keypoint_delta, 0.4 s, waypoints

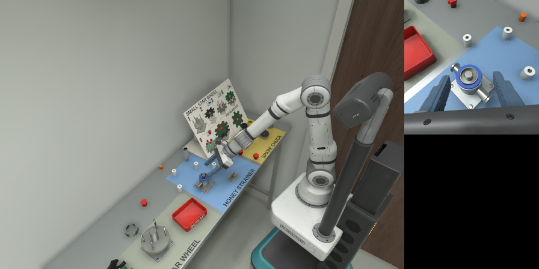R -27 959 875, -74 66 -15, -21 0 98, 62. Base. Camera 1912, -4 65 76, 100 6 0

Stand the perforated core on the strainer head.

R460456527482511613545508561 B500500500
